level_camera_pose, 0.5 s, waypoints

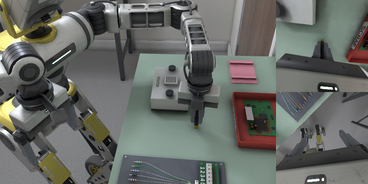R -223 512 440, 0 100 0, -56 0 -83, 110. L 129 685 648, 0 100 0, 97 0 -26, 12. Base. Camera 725, -5 66 75, 100 7 0
R444628360500600500444500417110 L532671412500600500597500474012 B500500500

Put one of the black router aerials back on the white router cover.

L532661414500600500600500497008
